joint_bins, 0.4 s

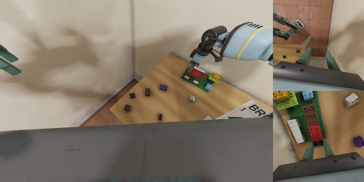R joints 115 46 -105 72 -86 74 -24, 595 -374 85, 0 0 -100, -75 66 0, 31. L joints 151 68 -99 118 -68 104 -3, 399 334 353, 1 0 -100, 82 57 1, 51. Torso joints 401. Base. Head -3 60. Camera 182 -3 548, 50 -3 -87, -5 -100 0

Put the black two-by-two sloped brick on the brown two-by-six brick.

128 128 128 128 128 128 128 119 128 128 128 128 128 128 128 117 128 128 128 128 128 128
